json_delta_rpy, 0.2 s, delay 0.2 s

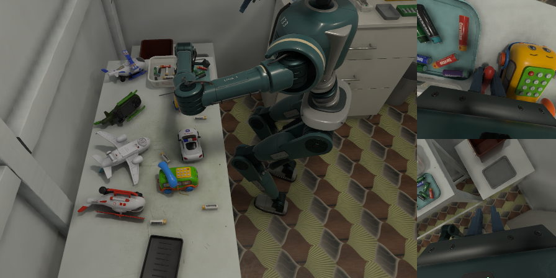R 370 -307 927, 43 8 -90, 17 -99 -1, 18. L 447 153 762, 0 -1 -100, -45 89 -1, 17. Base. Camera 7 968 1614, 24 -57 -79, -92 -39 0

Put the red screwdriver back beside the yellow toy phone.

{"left": {"grip": 0.29}}
